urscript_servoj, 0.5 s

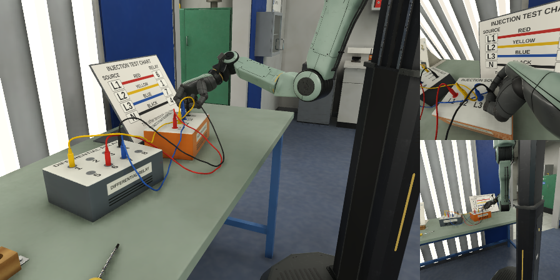R joints 50 7 97 52 -84 -6, 530 -202 116, 25 69 -68, 92 -38 -4, 0, tips 23 45 127, 24 70 131, 8 54 76, -14 52 67. Torso joints 755. Base. Camera 585 905 400, -11 -93 -34, -99 12 0
servoj([0.8732, 0.1202, 1.6850, 0.9131, -1.4721, -0.1102])
rq_move(255)
set_thumb([0.023, 0.045, 0.127])
set_index([0.024, 0.070, 0.131])
set_middle([0.008, 0.054, 0.076])
set_ring([-0.014, 0.052, 0.067])
set_torso([0.755])
set_base([0.000, 0.000, 0.0000])

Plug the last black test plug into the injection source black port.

servoj([0.8843, 0.1317, 1.6517, 0.9110, -1.4729, -0.1293])
set_thumb([0.025, 0.066, 0.115])
set_index([0.029, 0.047, 0.117])
set_middle([0.008, 0.053, 0.076])
set_ring([-0.014, 0.051, 0.067])
set_torso([0.754])
set_base([0.000, 0.000, -0.0002])
